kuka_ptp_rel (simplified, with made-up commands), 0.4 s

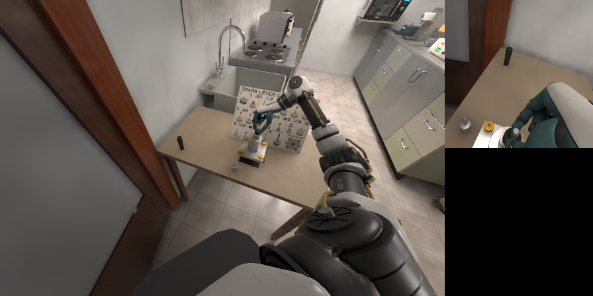R joints 30 59 83 96 -92 -25, 455 -442 208, -19 31 -93, 82 57 2, 4, tips 15 31 125, 16 56 124, 6 43 74, -10 40 66, -22 39 60. Torso joints 320. Base. Head -29 46. Camera 84 -39 658, 57 -33 -75, -48 -88 2

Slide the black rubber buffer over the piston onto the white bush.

PTP_REL {A1 1.96, A2 0.99, A3 0.79, A4 0.83, A5 -1.62, A6 1.91}
GRIP(24.2)
SET_thumb({thumb_x 0.0, thumb_y -11.0, thumb_z -0.5})
SET_index({index_x -1.0, index_y 16.5, index_z 0.0})
